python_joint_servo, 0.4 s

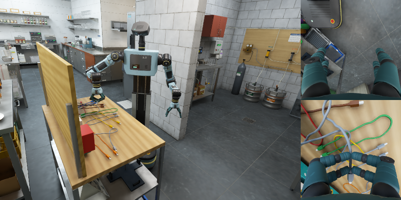R joints 12 57 -19 116 59 -100 -70, 397 -318 967, -1 0 -100, -22 98 1, 0, tips 19 -7 110, 19 8 110, -19 8 110, -19 -10 110. L joints -29 14 14 121 18 -95 -94, 272 339 835, 0 0 -100, 0 100 0, 112, tips 19 66 131, 19 -66 131, -19 -66 131, -19 66 131. Torso joints 813. Base. Camera 1625 167 1540, -92 -3 -39, -6 100 5
right.servo_j([0.211, 0.988, -0.337, 2.023, 1.028, -1.746, -1.226])
right.gripper.move(0.000)
right.move_thumb(0.019, -0.007, 0.110)
right.move_index(0.019, 0.008, 0.110)
right.move_middle(-0.019, 0.008, 0.110)
right.move_ring(-0.019, -0.010, 0.110)
left.servo_j([-0.501, 0.244, 0.237, 2.117, 0.322, -1.658, -1.641])
left.gripper.move(0.112)
left.move_thumb(0.019, 0.066, 0.131)
left.move_index(0.019, -0.066, 0.131)
left.move_middle(-0.019, -0.066, 0.131)
left.move_ring(-0.019, 0.066, 0.131)
torso.move(0.813)
base.move(0.000, 0.000, 0.000)

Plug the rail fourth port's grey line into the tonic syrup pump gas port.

right.servo_j([0.404, 0.831, -0.349, 1.738, 0.919, -1.811, -0.749])
right.move_thumb(0.019, -0.003, 0.107)
right.move_index(0.019, 0.002, 0.106)
right.move_middle(-0.019, 0.003, 0.107)
right.move_ring(-0.019, -0.004, 0.106)
left.servo_j([-0.502, 0.243, 0.237, 2.114, 0.322, -1.654, -1.642])
torso.move(0.814)
